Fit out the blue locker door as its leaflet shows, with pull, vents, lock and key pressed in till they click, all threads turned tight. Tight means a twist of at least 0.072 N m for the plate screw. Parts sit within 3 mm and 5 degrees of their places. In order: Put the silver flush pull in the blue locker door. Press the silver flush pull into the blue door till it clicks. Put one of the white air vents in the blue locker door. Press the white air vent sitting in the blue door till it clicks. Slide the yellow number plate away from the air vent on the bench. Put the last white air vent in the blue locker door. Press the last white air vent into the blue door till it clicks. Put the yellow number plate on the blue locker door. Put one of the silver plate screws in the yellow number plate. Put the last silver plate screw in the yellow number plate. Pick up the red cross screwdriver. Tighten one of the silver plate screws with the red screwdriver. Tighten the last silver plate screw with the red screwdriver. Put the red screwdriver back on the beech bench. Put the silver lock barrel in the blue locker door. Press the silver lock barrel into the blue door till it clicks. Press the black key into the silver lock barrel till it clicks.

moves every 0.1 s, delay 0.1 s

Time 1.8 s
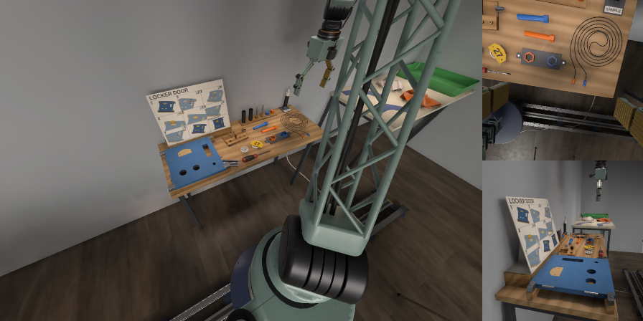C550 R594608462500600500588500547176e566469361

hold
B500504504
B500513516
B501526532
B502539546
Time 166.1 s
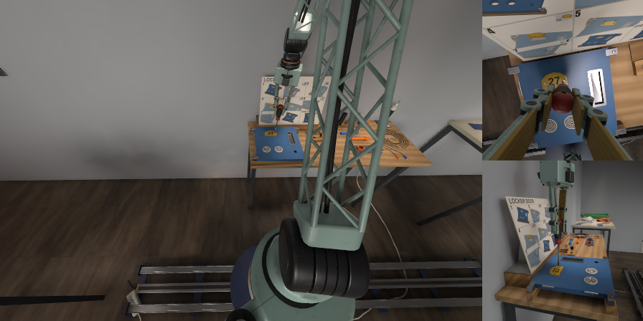C550 R558634457499600501600501492030e550472368

R500500500500462500500
R500500500500461500500
R500500500500461500500
R501500500500460500500
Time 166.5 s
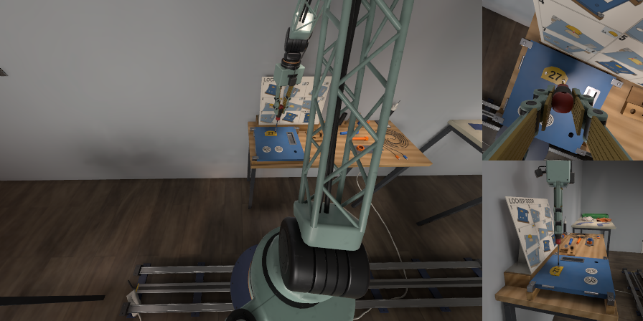C550 R558634457499600501591501542030e550472368

R501500500500460500500
R500500500500460500500
R500500500500460500500
R500499500500459500500
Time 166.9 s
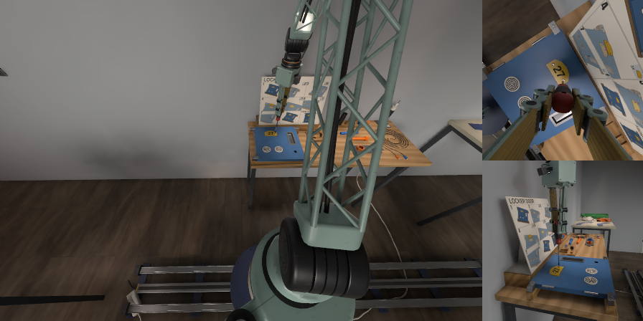C550 R558634457498600500550501587030e550473369

R500500500500459500500
R500500500500460500500
R500500501500463500500
R500503501500477500500
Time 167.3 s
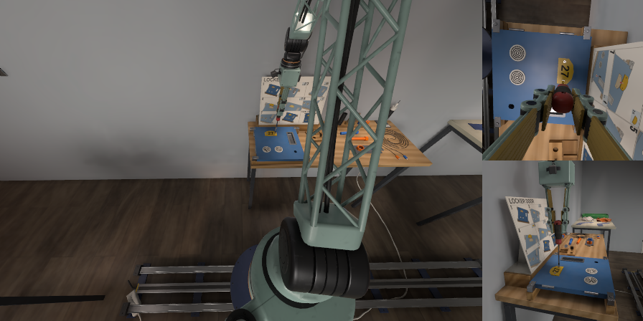C550 R558634457499600499490501600030e550473369

R500506500500492500500
R501506500
R500503499
R500504500500500500500
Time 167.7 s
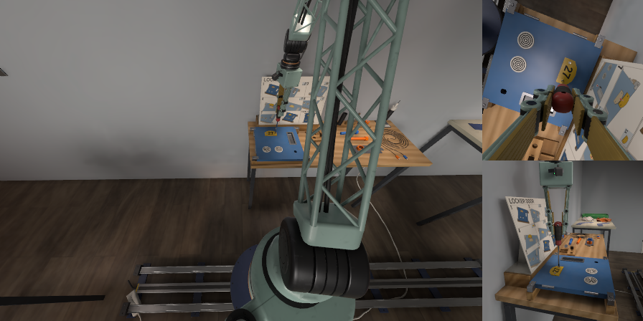C550 R558636458499600499477501597031e550474370

hold
hold
R500504500500518500500
R500504499500535500500
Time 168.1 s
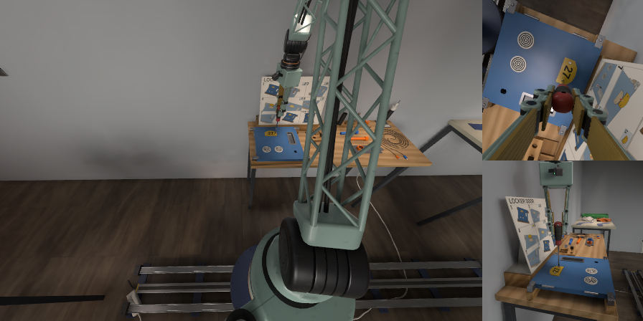C550 R558636458499600499480501598030e550474370

R500504499500541500500
R500504499500541500500
R500504500500541500500
R500504500500541500500
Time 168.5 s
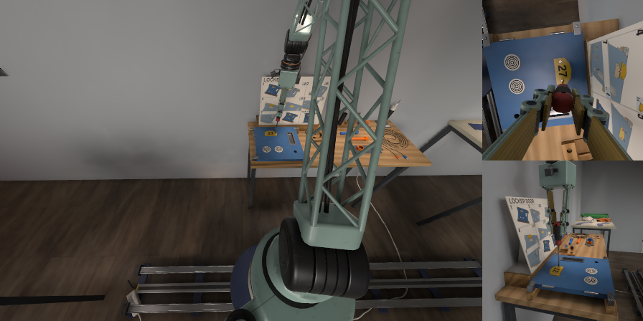C550 R558636458499600500546501589030e550473369

R500504500500542500500
R499504499500542500500
R499504499500541500500
R500504499500540501500
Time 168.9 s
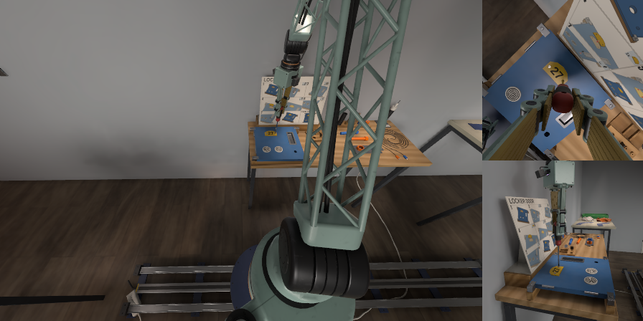C550 R558636457499600501585500552030e550473369

R500504500499540501500
R499504500499540501500
R499504500500540501500
R499504500500539501500
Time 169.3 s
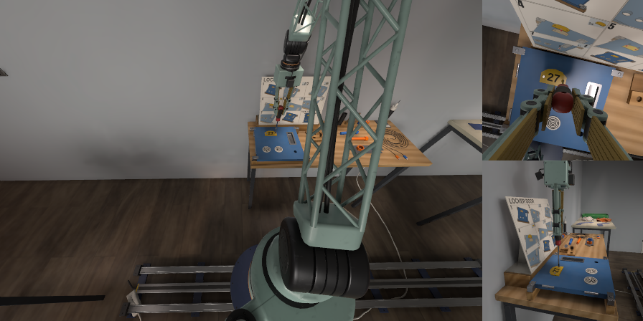C550 R558636457500600502599500488030e550472368

R499504500500540501500
R499504500500540501500
R499504500500540501500
R500504501500539502500
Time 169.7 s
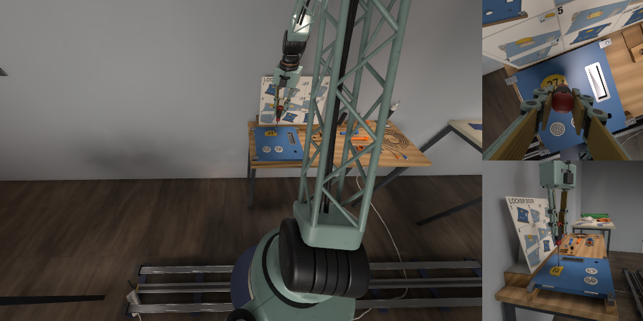C550 R558636458501600502575500434030e549473369

R499504500500539501500
R499504500501540501500
R499504501500540501500
R499504501500540501500
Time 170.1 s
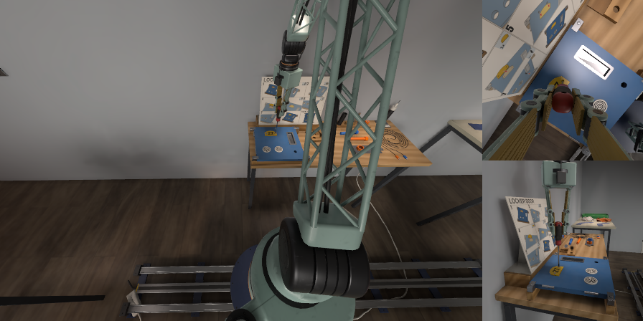C550 R558636458502600501526500403030e549473369

R499504500501540501500
R499504500501539501500
R499504500501539501500
R499504501501541501500
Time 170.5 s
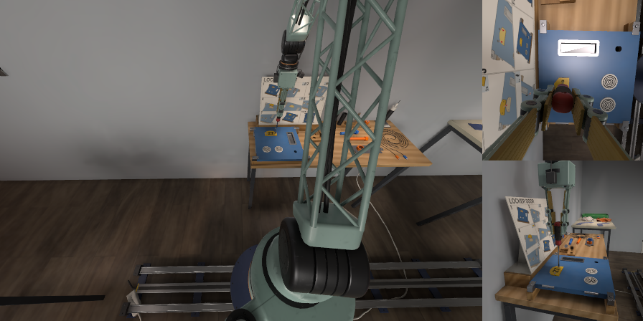C550 R558636458502600500475500403030e549474370

R499504500502542500500
R500504501501541501500
R500504501501541501500
R500504500501542501500
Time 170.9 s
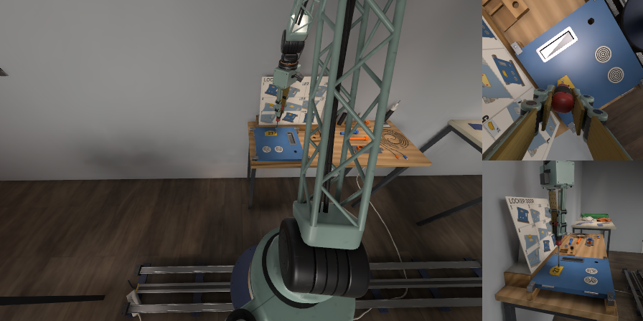C550 R558636458502600498424500435030e549474370

R499504500501542500500
R499504501501532500500
R499504501501515500500
hold
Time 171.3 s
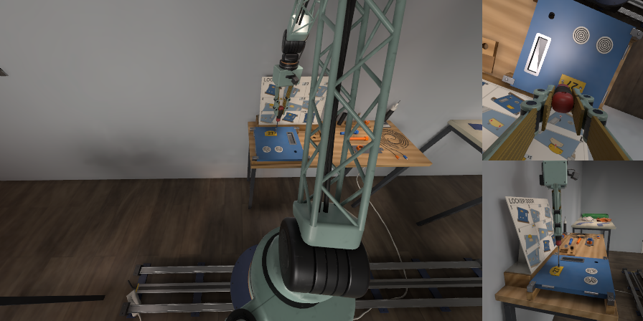C550 R558636458501600498402501481030e549474371

hold
R500499500
R500495500501498500500
R500494500501484500500
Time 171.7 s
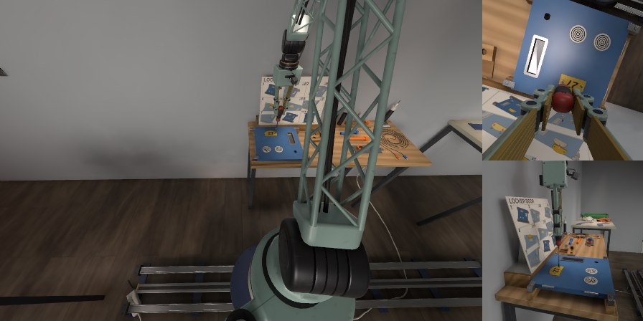C551 R558636457501600498402501482030e549474370

R499496500500468500500
R499499500500460500500
R499500500500459500500
R500500500500460500500
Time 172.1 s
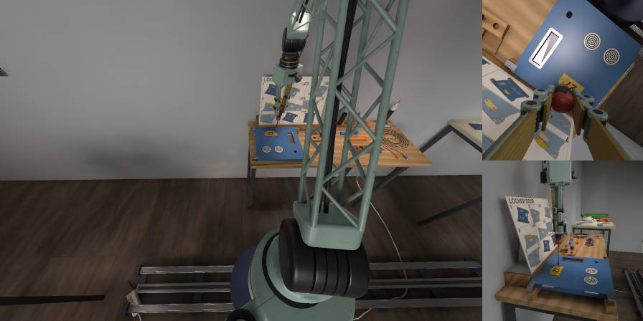C550 R558634458502600500426501432030e549473369

R500500500500460500500
R500500500499460500500
R500499500499461500500
R500500500500461500500
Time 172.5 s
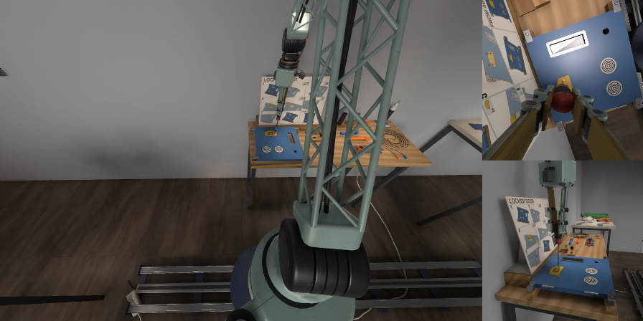C550 R558634458502600500478501402030e549472368

R500500499500461501500
R500500499500462501500
R500500500500462500500
R500500500500461500500
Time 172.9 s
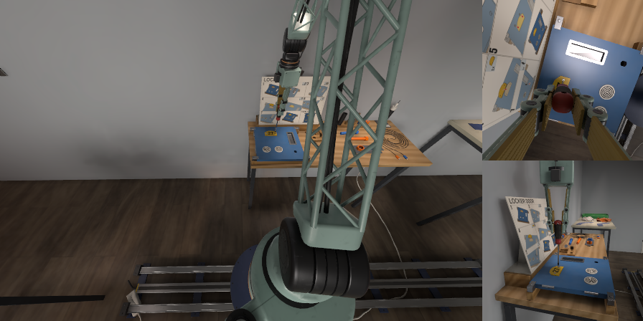C550 R558634457501600501529501404030e549472368

R500500500500461500500
R500500500500461500500
R500499500500462500500
R500500500500462500500
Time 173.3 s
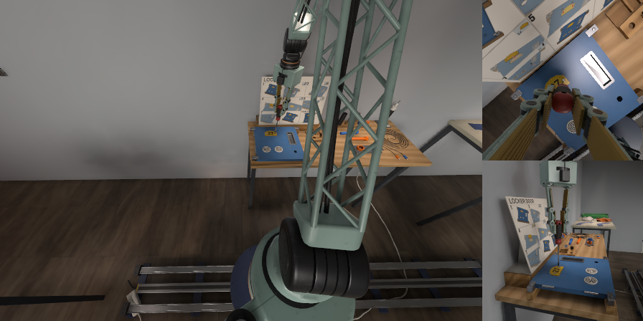C550 R558634457500600502578501437030e550472368

R500500500500461500500
R500500500500461500500
R501500500500462500500
R501500500500461500500
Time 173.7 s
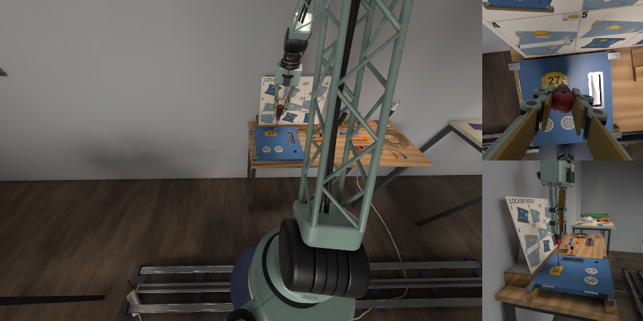C550 R558634457499600501600501491030e550472368

R501500499500461500500
R500500499500461500500
R500500500500461500500
R500500500500460500500
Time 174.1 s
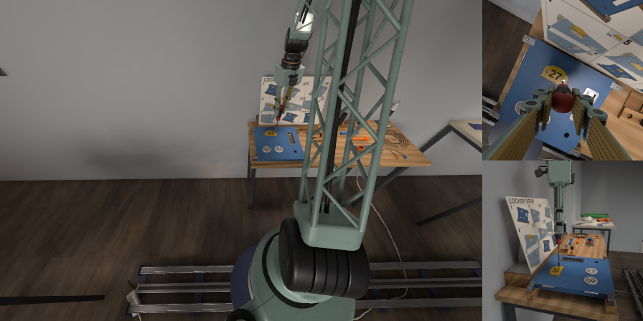C550 R558634457498600501583501555030e550472368

R501500500500460500500
R501500500500460500500
R500500501500459500500
R500499501500459500500
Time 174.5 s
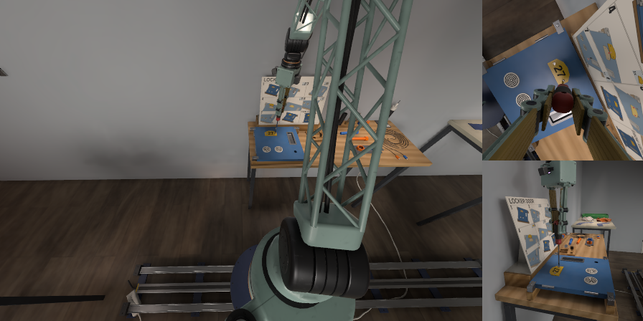C550 R558635457498600500543501590030e550473369

R500499500500460500500
R500500500500460500500
R500502500500469500500
R500505500500485500500
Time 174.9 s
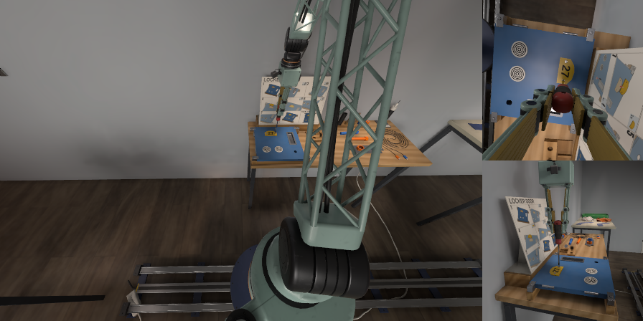C550 R558635458499600499484501599030e550474369

R500506500
R500504500
R500503500500500500500
hold
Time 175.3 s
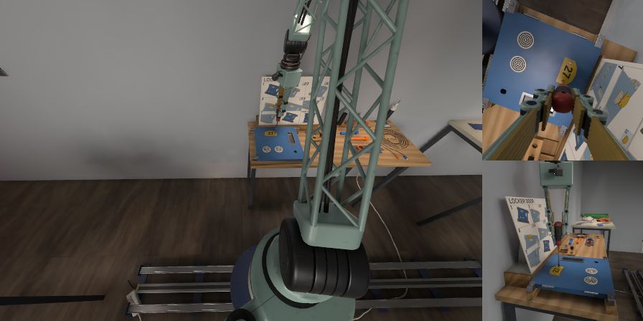C550 R558636458499600499477501597030e550474370

R500504500
hold
hold
R500504500500517500500
R500504500500535500500
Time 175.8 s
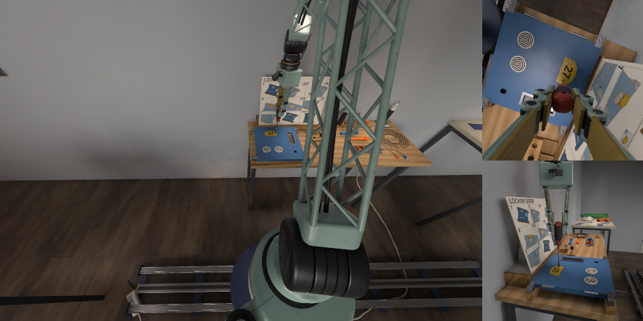C550 R558636458499600499479501598030e550474370

R500504499500541500500
R500504499500541500500
R500504500500542500500
R500504500500542500500
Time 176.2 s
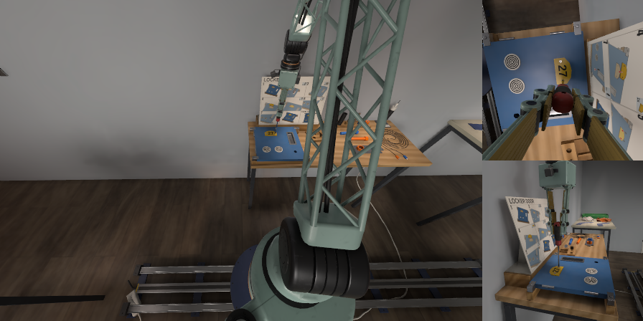C550 R558636458499600500539500592030e550473370

R500504500500541501500
R499504499500541501500
R499504499500542500500
R499504499500541500500
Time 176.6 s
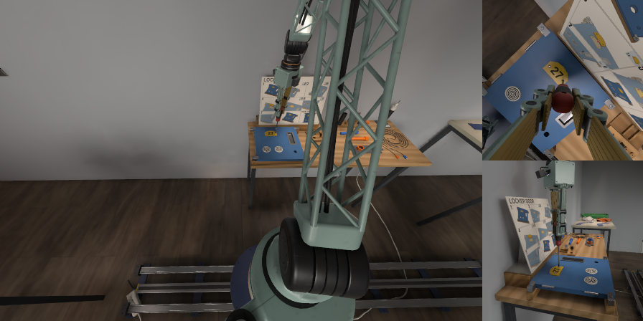C550 R558636457499600501585500552030e550473369

R500504500500540501500
R500504501500540502500
R499504500500539501500
R499504500500539500500
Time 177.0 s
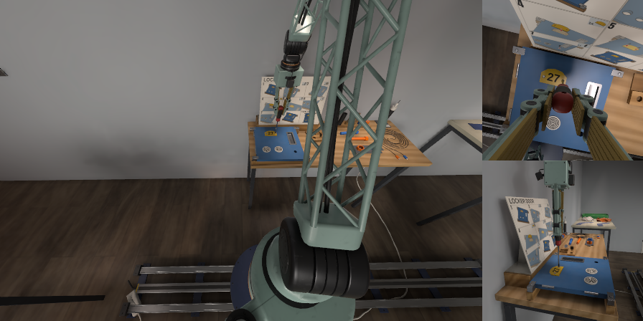C550 R558636457500600502599500488030e550473369

R499504500500540501500
R499504501500540501500
R499504500501540501500
R499504501500540501500
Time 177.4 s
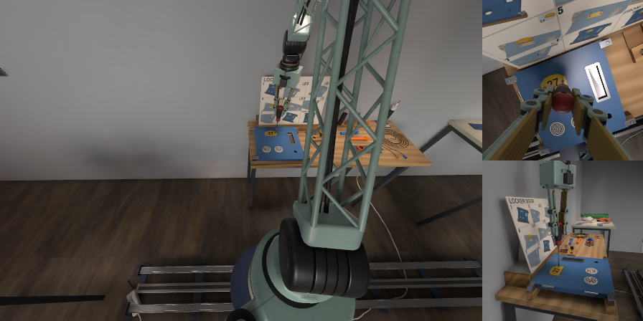C550 R558636458501600502580500440030e549473369

R500504501500539501500
R499504500501539501500
R499504500501540501500
R499504500501540501500
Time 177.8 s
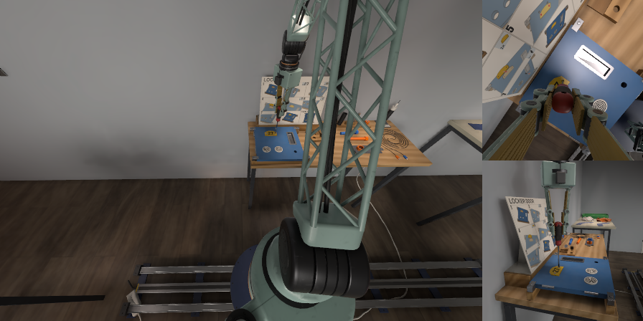C550 R558636458502600501533500406030e549473369

R499504501500540501500
R499504501501540501500
R499504500501539501500
R500504500501540501500
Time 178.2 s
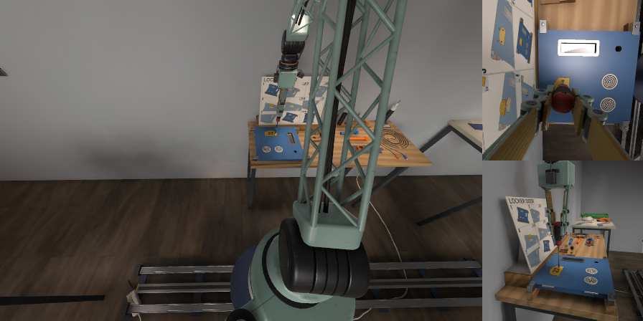C550 R558636458502600500475500403030e549474370

R500504501501541501500
R499504501501542500500
R499504500501542500500
R499504500501541500500
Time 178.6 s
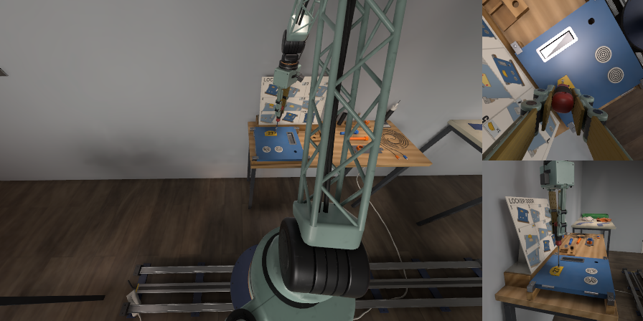C550 R558636458502600499423501436030e549474370

R500504500501541501500
R500504501501532500500
R500504501501516500500
hold
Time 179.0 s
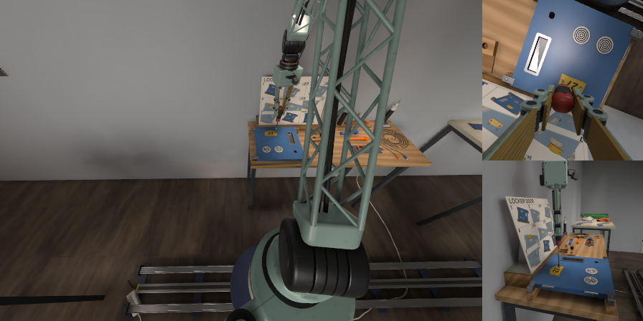C550 R558636458501600498402501482030e549474371

hold
R499499500
R499495500501498500500
R499494500501483500500
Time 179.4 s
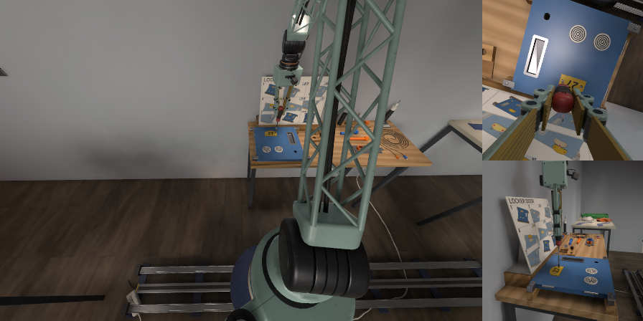C550 R558635458501600499402501481030e549474370

R500496500501467500500
R500499500500461500500
R500500500499460500500
R499500500499460500500
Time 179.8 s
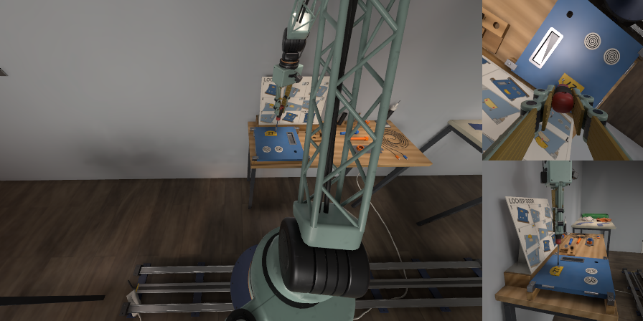C550 R558634458502600500426501432030e549473369

R499500500500460500500
R500500500500460500500
R500500500500461500500
R500500500500461500500
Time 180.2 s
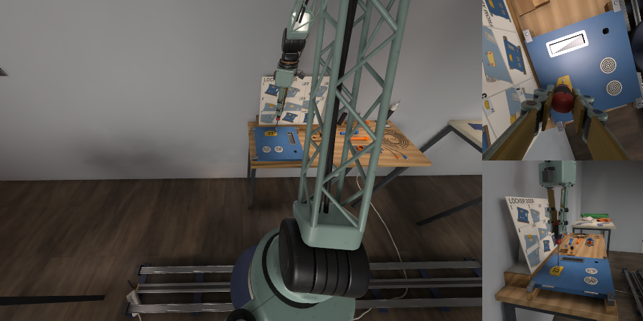C550 R558634458502600501471501404030e549472368

R500499499500461500500
R500500499500461500500
R500500500500462500500
R500500500500462500500
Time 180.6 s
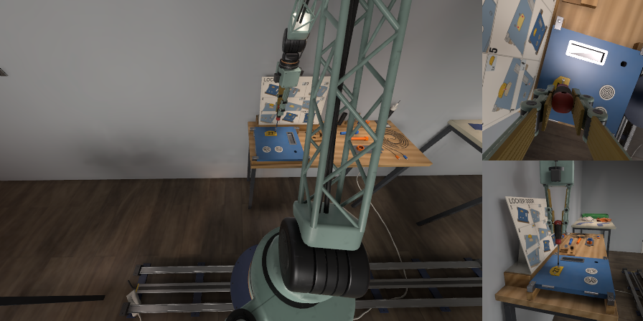C550 R558635457501600502530501405030e549472368

R500500500499461500500
R500500500500461500500
R500500500500462500500
R501499500500462500500
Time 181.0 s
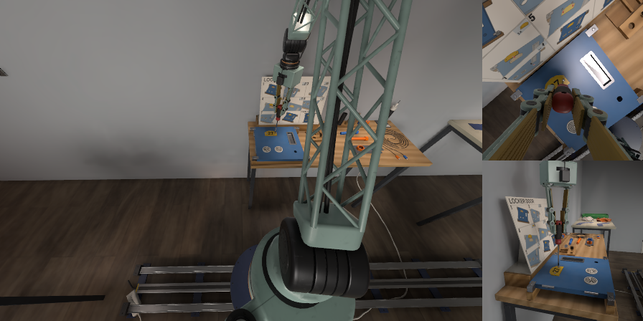C550 R557635457500600502582501443030e549472368

R501500500500461500500
R500500500500461500500
R500500500500461500500
R500500500500461500500
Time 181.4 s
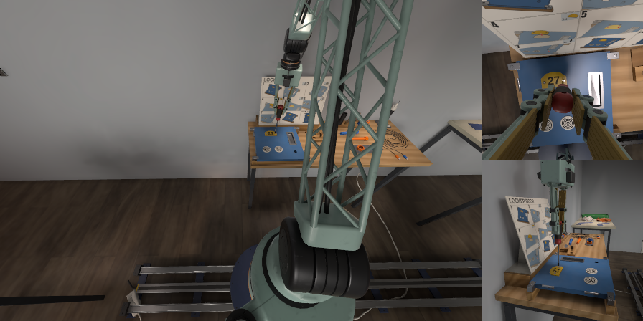C550 R558634457499600502600501492030e550472368

R501500500500462500500
R501500500500462500500
R500500500500460500500
R500500500500459500500
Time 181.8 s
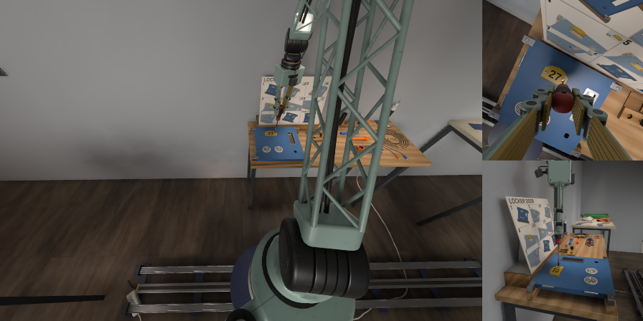C550 R558635457499600501587501549030e550472368

R500499499500460500500
R501500500500460500500
R500500500500460500500
R500500500500460500500
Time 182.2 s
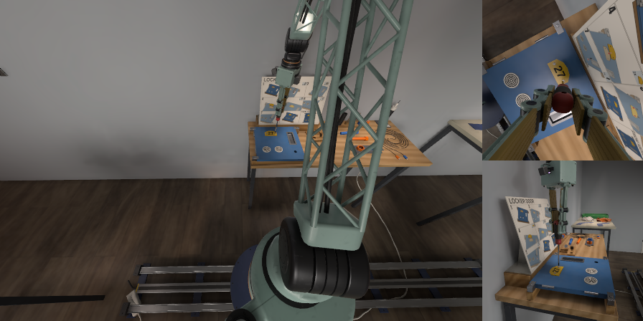C550 R558635457498600500536501593030e551473369

R500500500500459500500
R500500501500459500500
R500502501500469500500
R500504500500486500500
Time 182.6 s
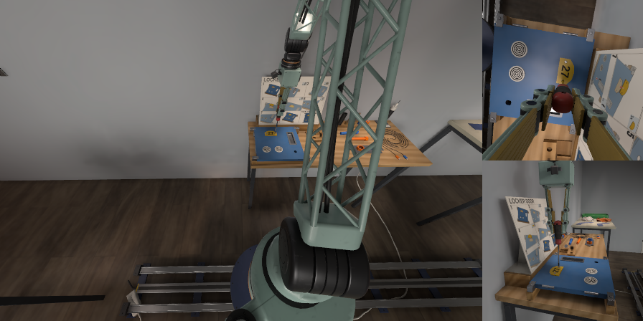C550 R558635458499600499480501598030e550474370

R501506500
R500505500500500500500
hold
hold
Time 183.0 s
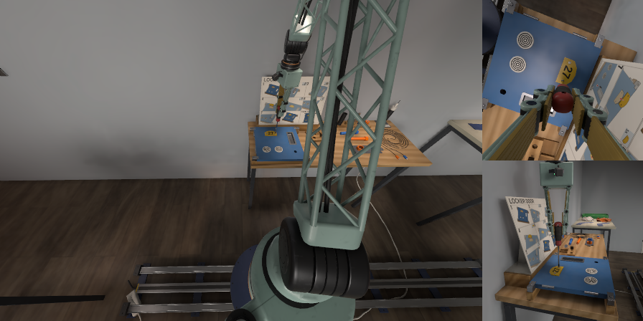C550 R558636458499600499477501597030e550474370

R500504499500517500500
R500504499500534500500
R500504499500541500500
R500504500500541500500
